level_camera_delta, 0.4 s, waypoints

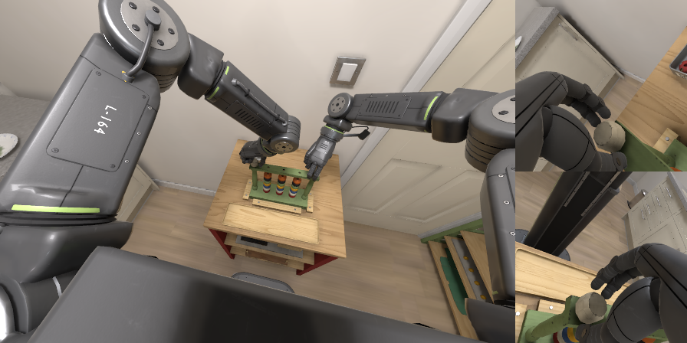R 190 457 328, -1 100 0, -60 -1 -80, 36, tips 13 15 105, 20 64 106, 5 63 105, -8 34 55, -18 33 50. L -12 457 371, 0 100 0, 87 0 -49, 36, tips 13 -15 104, 20 -64 105, 5 -64 105, -8 -34 56, -18 -33 50. Base. Head 12 54. Camera 1467, 0 81 58, 100 0 0

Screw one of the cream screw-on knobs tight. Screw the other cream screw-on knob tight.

R501500500500500500496t500503500i499495500m500497500r500500500l500500499 L501500500500500500498t500497500i500503500m500502500r500500500l500500500 B500500500
